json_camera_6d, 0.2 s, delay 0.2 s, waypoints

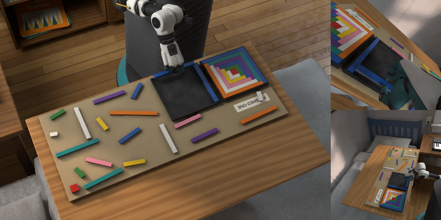R 39 -161 1855, -4 51 86, 41 79 -45, 5, tips 18 32 107, 19 59 108, 6 45 63, -10 43 56, -22 41 51. Base. Camera 1563, 4 -51 -86
{"arm": {"position": [0.039, -0.161, 1.855], "rotation": [0.909, -0.336, 0.246, 0.414, 0.793, -0.448], "gripper": 0.005, "thumb": [0.018, 0.032, 0.107], "index": [0.019, 0.059, 0.108], "middle": [0.006, 0.045, 0.063], "ring": [-0.010, 0.043, 0.056], "little": [-0.022, 0.041, 0.051]}, "base": [0.000, 0.000, 0.000]}

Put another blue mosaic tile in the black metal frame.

{"arm": {"position": [0.039, -0.154, 1.862], "rotation": [0.909, -0.336, 0.246, 0.414, 0.792, -0.448], "gripper": 0.000, "thumb": [0.018, 0.037, 0.104], "index": [0.019, 0.052, 0.105], "middle": [0.006, 0.044, 0.063], "ring": [-0.010, 0.044, 0.056], "little": [-0.021, 0.041, 0.052]}, "base": [0.000, 0.000, 0.001]}
